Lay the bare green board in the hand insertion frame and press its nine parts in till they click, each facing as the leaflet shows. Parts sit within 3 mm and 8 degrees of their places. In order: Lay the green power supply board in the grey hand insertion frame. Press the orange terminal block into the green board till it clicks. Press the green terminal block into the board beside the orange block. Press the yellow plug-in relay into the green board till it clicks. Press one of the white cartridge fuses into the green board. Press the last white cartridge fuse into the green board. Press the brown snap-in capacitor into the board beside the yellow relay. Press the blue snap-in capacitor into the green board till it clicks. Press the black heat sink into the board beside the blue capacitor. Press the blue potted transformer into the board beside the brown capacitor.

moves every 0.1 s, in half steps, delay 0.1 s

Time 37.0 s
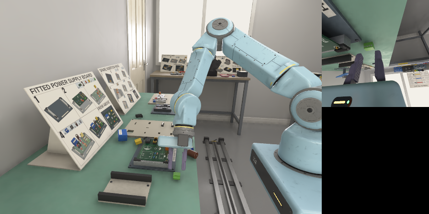C518 R519597379494587451599500487029e557495450

R498518501
R496512501
R498508501
R500502500500500500471
hold
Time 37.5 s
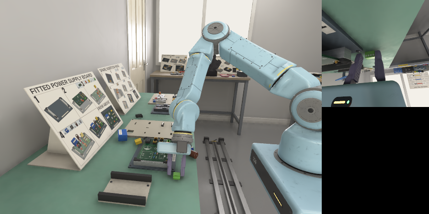C518 R519602379494587451599500487029e554498449

R500500500
hold
hold
hold
R500498500
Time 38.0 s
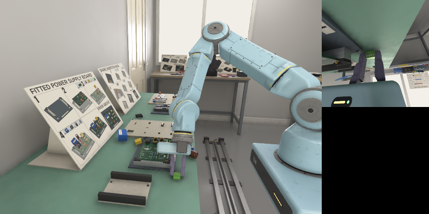C518 R519602379494587451599500487020e554498449

R500484500
R498468501502502499500
R499464504506506500500
R498466511512512498500
R497470522521522495500
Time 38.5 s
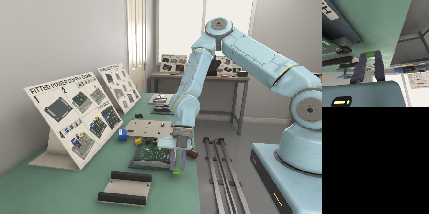C518 R518596379493588453599500485020e557493448

R496472531533532491500
R492472539542542486500
R490474546546548480500
R490474550547552476500e487452401
R492474549545552470500
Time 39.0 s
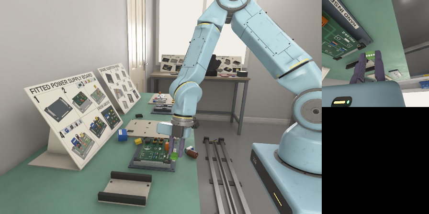C518 R517589388493599485589499454020e557470422

R490476552543552464500
R490478550539552461500
R490482550534552457500
R492486549531552454500
R492490551525552451500
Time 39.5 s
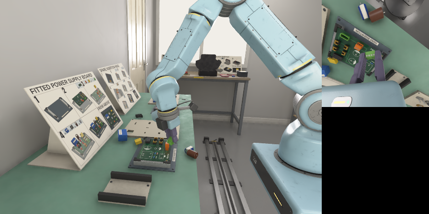C518 R515583402527595517556499417020e549470409

R492494549520552449500
R492498549514552449500
R491504548510550448500
R492516545505546452500
R494530538500538458500
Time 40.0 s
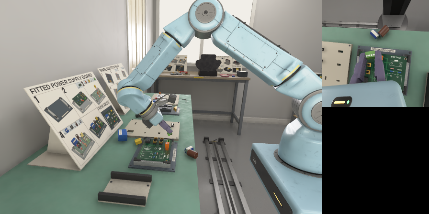C518 R512581415573568508511500401020e533488410

R496538527498528471500
R499540515498518482500
R501526508499508490500
hold
hold
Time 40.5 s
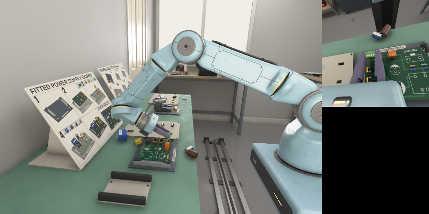C518 R511589421587548489487499401020e525508416

hold
R500504500
R501508502
R501510502
R498510501
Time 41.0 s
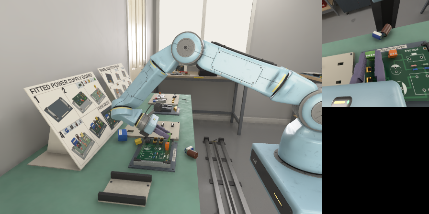C518 R511590421587548489488499401020e524508416

R500510500
R500510500
R501512502
R500512500502500499500
R500512500
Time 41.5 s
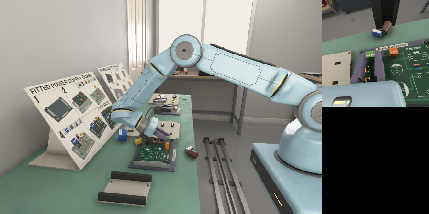C518 R511593421587548489487499401020e524510416

R501516502
R501516502e503510514
Re504506511
hold
hold
